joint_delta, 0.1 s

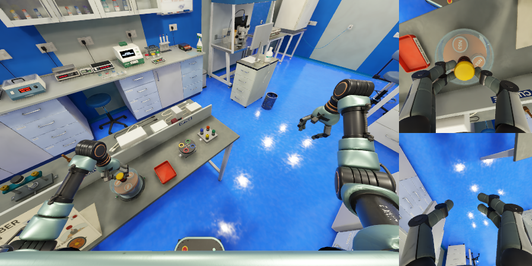R joints 44 39 72 32 -114 -41, 564 -527 333, 8 -2 -100, 88 46 6, 45, tips 0 -31 146, 12 30 147, -12 31 147. L joints 1 38 104 39 -103 -61, 421 406 159, 0 0 -100, -34 94 0, 30, tips 0 23 145, 12 -24 146, -12 -23 146. Torso joints 928. Base. Head 0 48. Camera 133 0 808, 67 0 -75, 0 -100 0

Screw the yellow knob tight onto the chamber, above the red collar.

R499501502502500501501t500501500m500500500 L500500500500500225486t500492498i500508498m500507498 E501500
